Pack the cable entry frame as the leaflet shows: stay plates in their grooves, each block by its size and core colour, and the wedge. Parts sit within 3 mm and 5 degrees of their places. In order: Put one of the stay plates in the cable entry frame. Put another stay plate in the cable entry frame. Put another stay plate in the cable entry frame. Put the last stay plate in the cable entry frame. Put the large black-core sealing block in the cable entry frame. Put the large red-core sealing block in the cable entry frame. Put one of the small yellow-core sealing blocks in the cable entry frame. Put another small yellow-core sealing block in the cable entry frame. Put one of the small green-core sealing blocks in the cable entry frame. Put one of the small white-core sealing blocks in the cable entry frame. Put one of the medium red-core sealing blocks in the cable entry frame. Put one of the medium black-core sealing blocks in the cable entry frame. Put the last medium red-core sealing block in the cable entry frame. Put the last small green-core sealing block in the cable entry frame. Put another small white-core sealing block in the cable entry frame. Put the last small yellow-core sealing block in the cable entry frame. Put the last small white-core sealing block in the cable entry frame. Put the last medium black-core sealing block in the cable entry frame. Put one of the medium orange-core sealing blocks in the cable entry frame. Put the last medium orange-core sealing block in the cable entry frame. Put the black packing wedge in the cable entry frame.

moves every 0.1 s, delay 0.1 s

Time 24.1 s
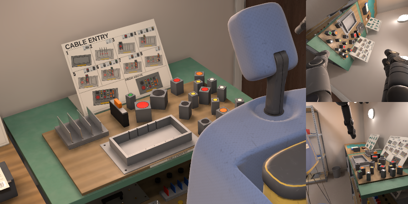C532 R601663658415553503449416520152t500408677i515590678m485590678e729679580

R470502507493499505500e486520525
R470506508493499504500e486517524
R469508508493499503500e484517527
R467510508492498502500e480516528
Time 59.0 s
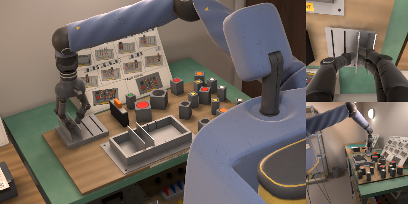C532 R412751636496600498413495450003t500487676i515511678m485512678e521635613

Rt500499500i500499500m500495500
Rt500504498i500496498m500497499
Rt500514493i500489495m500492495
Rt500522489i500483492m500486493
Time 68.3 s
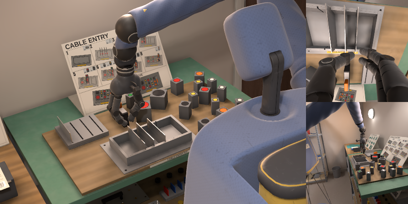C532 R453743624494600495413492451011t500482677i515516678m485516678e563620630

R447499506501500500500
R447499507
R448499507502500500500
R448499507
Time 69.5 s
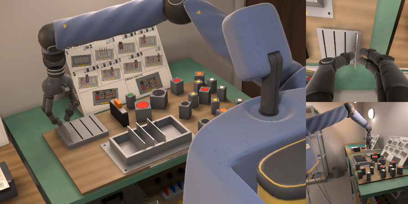C532 R402744630495600497414494450011t500482677i515516678m485516678e514633606

hold
hold
hold
R501500499
hold
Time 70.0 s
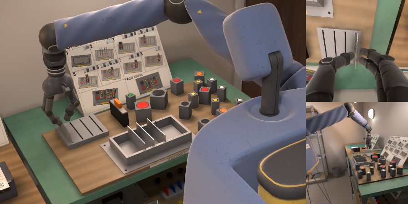C532 R403744631495600497414494450011t500482677i515516678m485516678e514633606

hold
R501498499
hold
R501500499
R501508500
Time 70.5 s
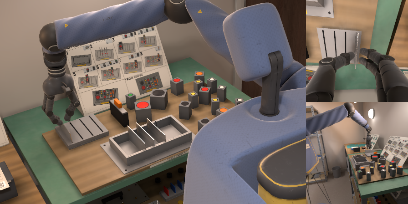C532 R403744631495600497414494450011t500482677i515516678m485516678e515633606

R500515501501500500500
R500515501
R500511500
R500505499
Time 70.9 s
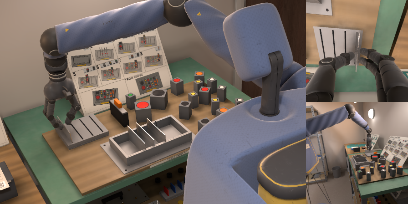C532 R403750631495600498414495450011t500482677i515516678m485516678e514637608

hold
hold
hold
R501499499
hold
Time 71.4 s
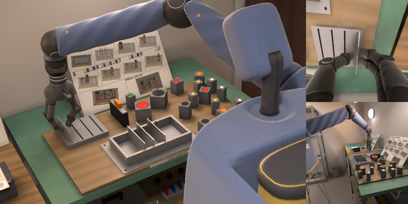C532 R403751631495600498414495450011t500482677i515516678m485516678e514637608

Rt500505500i500496500m500496500
hold
Rt500505500i500495500
Rt500505500i500495500m500496500
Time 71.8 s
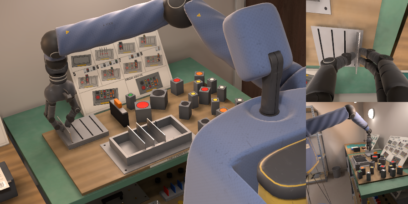C532 R403751631495600498414495450003t500487677i515513678m485513678e514637608

Rt500505500i500495500m500496500
Rt500501500i500500499m500496501
Rt500505497i500496498m500497499
Rt500514493i500489495m500491495
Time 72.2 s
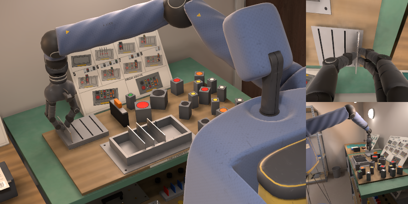C532 R403751631495600498414495450000t500489677i515511678m485510678e514637608

Rt500522488i500483493m500485492
Rt500523488i500482492m500483492
hold
hold
R500497499
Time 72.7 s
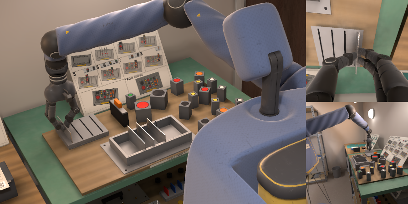C532 R403751631495600498414495450000t500490676i515510677m485510677e514637608

R500495499
R501489499
R501479498
R509470498e507482497
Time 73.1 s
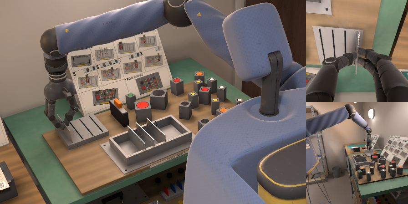C532 R403745631495600498414494450000t500490676i515510677m485510677e514635607

R521463497
R535465496500500501500
R546475495
R553486495499500501500e552483527
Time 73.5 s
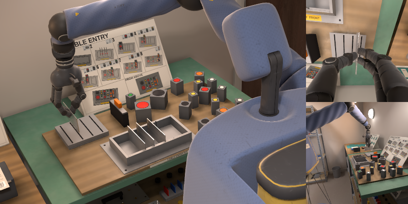C532 R419733630493600498414494450000t500490676i515510677m485510677e530622613

R555494495499500501500e554486526
R555498494e553491524
R554498493499500500500e552494522
R554499493500500501500e552495520
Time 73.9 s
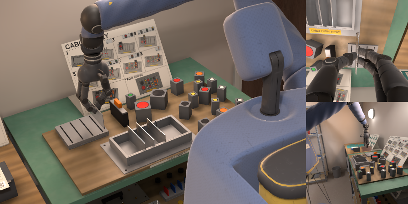C532 R443732628491600498414492450000t500490676i515510677m485510677e555616624

R554499493e552496517
R555499494499499500500e551498514
R554499494499499500500e552498512
R554499494499500500500e552499510
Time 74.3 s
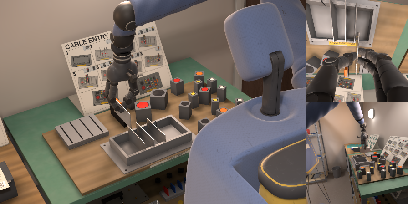C532 R464732627489599498414490449000t500490676i515510677m485510677e579614631

R554500494499500500500e552500508
R553501494500500500500e552501506
R551502494500500501500e551504505
R541508494e540508505
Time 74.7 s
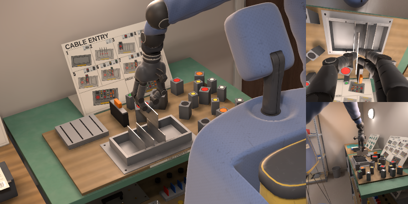C532 R490734625487599499414488450000t500490676i515510677m485510677e603614634

R525516496m500483491e521511506
R510515498
R502507499
R500500498
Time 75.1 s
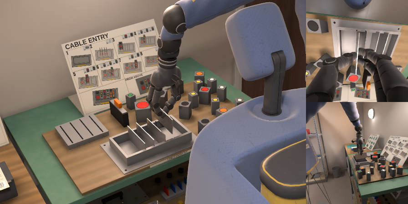C532 R494739625488599498414488450000t500490676i515510677m485510677e608617636

hold
hold
hold
hold
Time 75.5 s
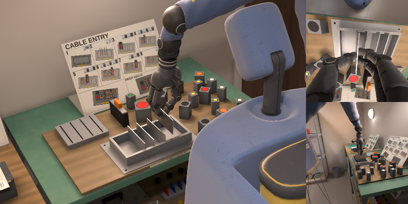C532 R495739624488599498414488450000t500490676i515510677m485510677e608617636

R498498499
hold
R499498498
hold
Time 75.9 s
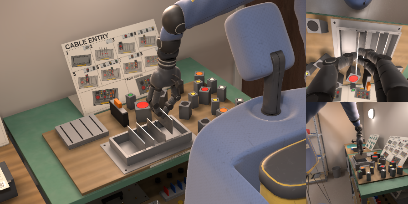C532 R494739624488599498414489450000t500490676i515510677m485510677e608617636

hold
R500503497501500499500
R501507495502500497500
R500507495502500498500
R499503496502500500500
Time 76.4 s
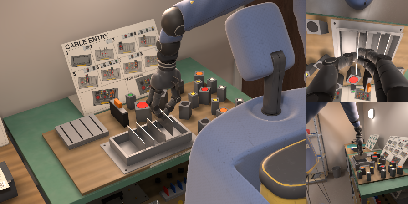C532 R495741623490600500414492449000t500490676i515510677m485510677e605617636

R500501498
R499499498500501500500
R499499498500502500500
R498499498500502500500
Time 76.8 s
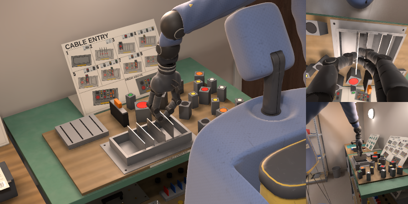C532 R495742623490599501414492450000t500490676i515510677m485510677e605617636

R500500498501500500500
R502500498501498500500
R501500498499499500500
R500500498498501499500
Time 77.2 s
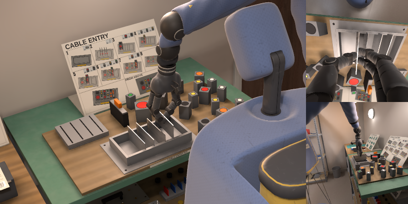C532 R495743623490599501414492450000t500490676i515510677m485510677e605618636

R499501499498500499500
R498500499499499499500
R498499499499499499500
R498498499499498499500
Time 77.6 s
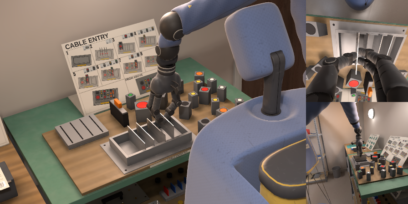C532 R495744623491600499414492450000t500490676i515510677m485510677e604619637

R499500499499500499500
R500501500499502499500
hold
hold
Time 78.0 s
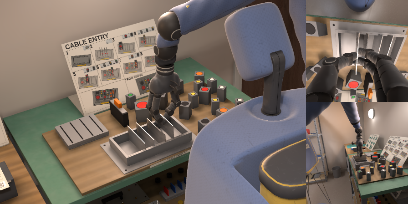C532 R495744623493600497413492451000t500490676i515510678m485510677e603619637

R499498499
hold
R499499499
R500505499499500500500
R500511499e498508504
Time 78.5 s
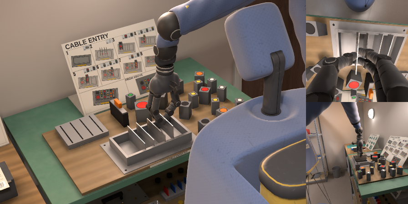C532 R495746623493600496413492451000t500490676i515510678m485510677e603620637

R499513500e498508504
R499511499e500509505
R500508499500500501500e502508504
R501504499
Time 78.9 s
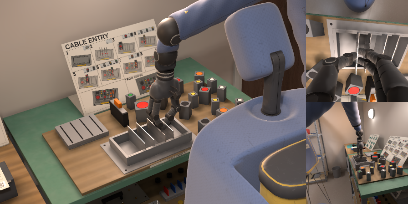C532 R495751624492600495414491451000t500490676i515510677m485510677e602623639

R501501499500500501500
hold
hold
Rt500516492i500487494m500486494
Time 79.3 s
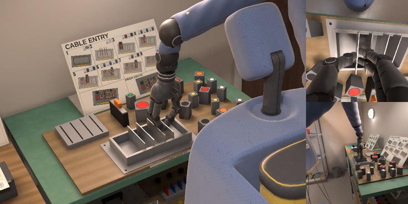C532 R495751624491600495414490451000t500490676i515511678m485511678e603624639

Rt500506498i500495498m500495498
Rt500499500i500501500m500501500
Rt500498500i500502500m500502500
Rt500497500i500503500m500503500
Rt500496500i500504500m500504500
Rt500495500i500504500m500504500
Rt500496500m500502500
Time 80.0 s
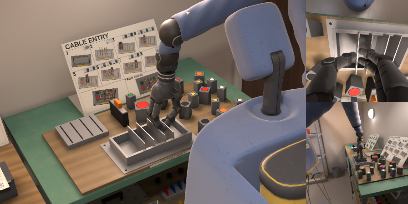C532 R495752624491600495414490451006t500486676i515514678m485514678e603624639

hold
R499499499m500501500
Rt500499500
hold
Ri500501501m500501501
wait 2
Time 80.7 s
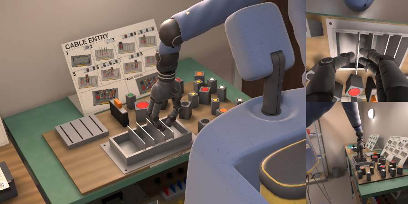C532 R495751624491599495414490451012t500482677i515516678m485516678e603624639

R499488498i500502500
R499478498
R500482498i500501500
Ri500499500
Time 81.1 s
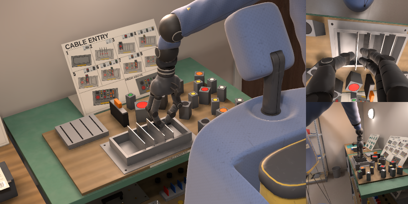C532 R495746623491600496414490451013t500482677i515517678m485516678e604621638

Ri500499500
hold
R499498501t500496500i500504500m500504500
R498496510500504499500t500487500i500512500m500513500
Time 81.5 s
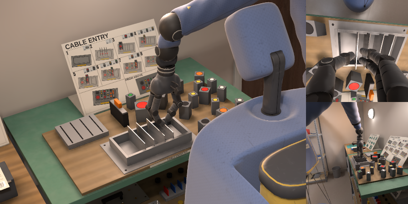C532 R495746624491600495414490451014t500481677i515517678m485517678e604621638

R498496522500509499500t500480500i500520500m500520500e500501501
R497497535500514499500t500476500i500525500m500525500e499504502
R496498545501517498500i500518500e496506503
R496499549501518498500e492508504
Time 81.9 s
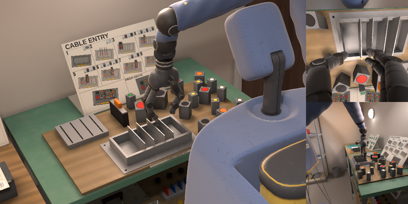C532 R493745641493600497405492471066t500455677i515543678m485543678e603622638

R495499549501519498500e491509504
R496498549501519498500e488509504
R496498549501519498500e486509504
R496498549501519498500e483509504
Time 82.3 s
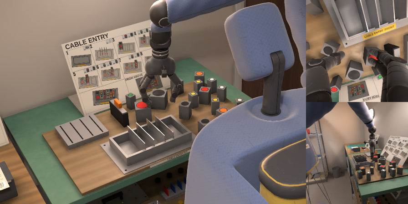C532 R491744661495600498400495496069t500453677i515545678m485545678e598625640

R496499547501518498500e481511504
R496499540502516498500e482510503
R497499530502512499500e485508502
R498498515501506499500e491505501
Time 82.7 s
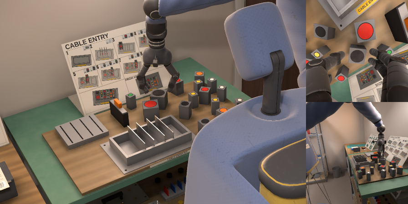C532 R490745679497600499402497519069t500453677i515545678m485545678e591628640

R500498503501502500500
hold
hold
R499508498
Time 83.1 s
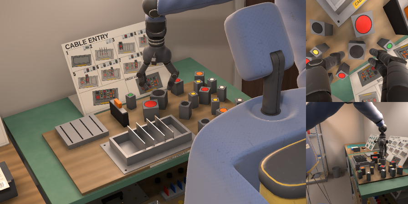C532 R490745680497600500402497521069t500453677i515545678m485545678e591628640

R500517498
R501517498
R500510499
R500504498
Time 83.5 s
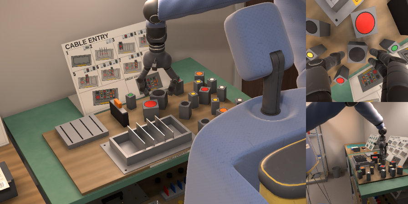C532 R490751680497600500402497521069t500453677i515545678m485545678e591632642

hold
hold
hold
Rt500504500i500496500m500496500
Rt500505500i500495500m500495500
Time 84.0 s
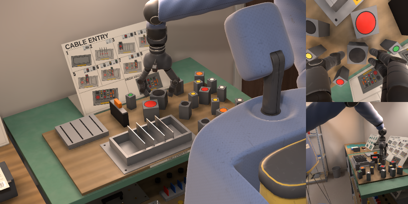C532 R490752680497600500402497521068t500454677i515544678m485545678e591632642

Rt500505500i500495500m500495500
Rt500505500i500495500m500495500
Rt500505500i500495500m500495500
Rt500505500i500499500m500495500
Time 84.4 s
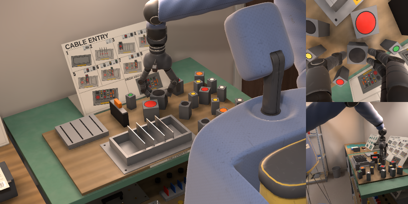C532 R490752680497600500402497521055t500461677i515539678m485539678e591632642

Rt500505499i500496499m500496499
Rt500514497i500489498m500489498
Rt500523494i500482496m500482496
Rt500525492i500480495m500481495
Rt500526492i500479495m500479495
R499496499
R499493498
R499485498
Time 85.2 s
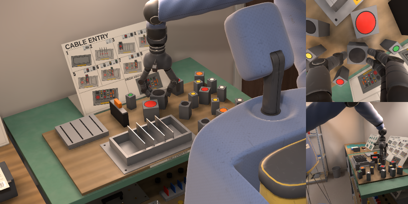C532 R490751680497600500402497521053t500462676i515538678m485538678e591632642

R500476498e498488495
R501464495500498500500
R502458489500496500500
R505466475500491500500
